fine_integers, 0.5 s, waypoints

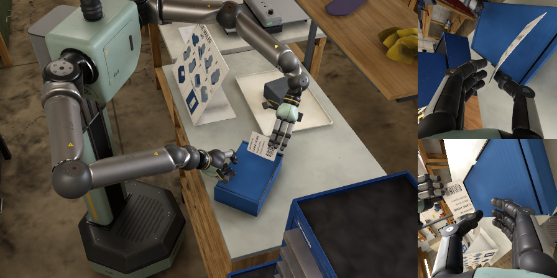R 570 -105 137, 42 62 -66, -37 -55 -75, 15, tips 0 -17 145, 23 16 146, 0 16 147, -23 16 147. L 696 20 166, -8 -74 -67, -20 67 -72, 10, tips 0 20 145, 23 -9 146, 0 -8 147, -23 -11 146. Base. Camera 828 -1004 1225, -25 65 -72, 94 35 -1
56962,-10541,13670,-22152,6780,-3013,1494,0,-1694,14468,2303,1571,14617,0,1570,14653,-2303,1600,14666,69624,2024,16626,2354,-27239,12028,1010,0,1966,14479,2303,-926,14650,0,-814,14678,-2303,-1104,14620,0,0,0

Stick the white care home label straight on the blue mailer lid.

55157,-11384,14336,-21441,9152,-4010,1511,0,-1708,14465,2303,1583,14612,0,1535,14619,-2303,1581,14625,66758,-2133,17995,-957,-28315,13849,549,0,1859,14475,2303,-426,14650,0,-451,14672,-2303,-870,14628,8,8,-4
